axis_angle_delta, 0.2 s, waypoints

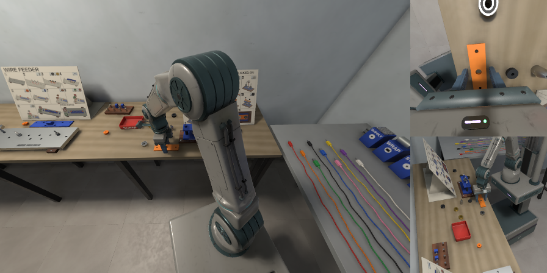R 475 163 15, 0 0 -100, 95 -31 0, 49. Camera -1 124 556, 64 -23 -73, -33 -94 0

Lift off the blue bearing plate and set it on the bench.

position: 0.0 0.0 0.7
